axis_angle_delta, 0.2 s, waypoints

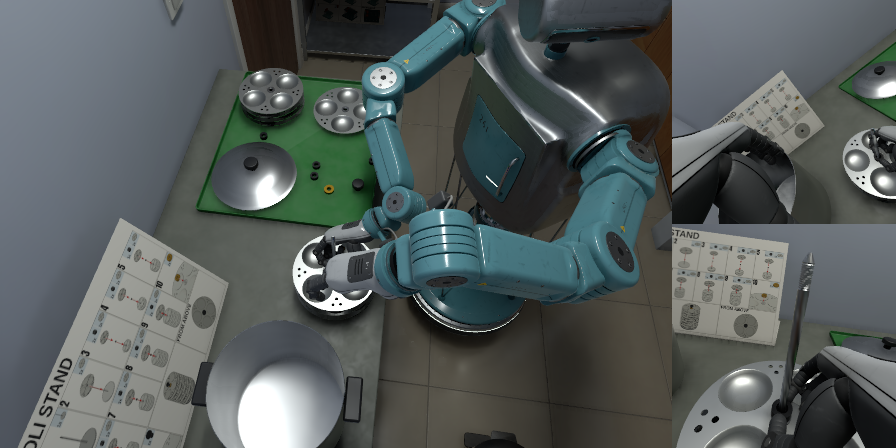R 587 128 79, 38 39 -84, 71 -70 0, 8, tips 18 30 107, 18 62 108, 7 45 63. L 603 301 368, -14 -3 -99, -88 45 11, 96, tips 15 12 123, 21 -106 124, 4 -106 125. Base. Camera 717 536 989, -17 -49 -86, -93 36 -2

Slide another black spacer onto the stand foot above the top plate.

right position: 0.1 0.0 0.0; gripper: 0.9; thumb: 0.0 -0.2 0.0; index: 0.0 0.2 0.0; middle: 0.0 0.0 0.0
left position: 0.0 0.0 0.0
base: 0.0 0.0 0.0
